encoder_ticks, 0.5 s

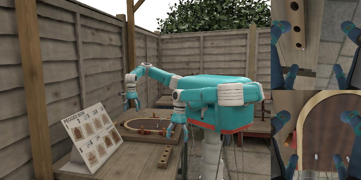R joints 97 101 -94 125 -76 79 38, 349 -406 189, 0 0 -100, -100 -3 0, 102, tips 0 -58 123, 57 0 123, 0 58 123, -58 0 123. L joints 94 41 -81 119 -94 82 -82, 370 78 135, 14 1 -99, -99 1 -14, 102, tips 0 58 123, 57 0 123, 0 -58 123, -58 0 123. Torso joints 415. Base. Camera 1109 894 557, -51 -84 -15, -85 52 -4
3153,3201,981,3466,1185,2952,2482,102,0,-58,123,57,0,123,0,58,123,-58,0,123,3112,2509,1125,3404,980,2980,1111,102,0,58,123,57,0,123,0,-58,123,-58,0,123,415,0,0,2048

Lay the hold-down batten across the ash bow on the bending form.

3153,3203,981,3468,1184,2952,2482,103,0,-58,123,57,0,123,0,58,123,-57,0,123,3112,2509,1126,3403,982,2979,1105,102,0,58,123,58,0,123,0,-58,123,-58,0,123,415,6,0,2055
